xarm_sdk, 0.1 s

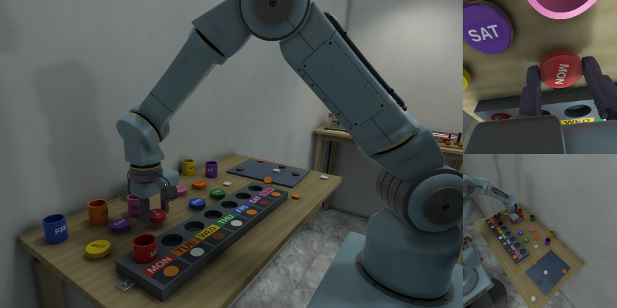R 532 223 33, 0 0 -100, 0 -100 0, 42. Base. Camera 73 586 343, 54 -79 -28, -82 -57 3
arm.set_servo_cartesian([532.4, 223.0, 33.2, -179.8, -0.2, 0.2])
arm.set_gripper_position(496)
base.move(0.0, 0.0, 0.0)

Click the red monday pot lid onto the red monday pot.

arm.set_servo_cartesian([511.8, 246.7, 57.3, -179.9, -0.2, 0.3])
arm.set_gripper_position(385)
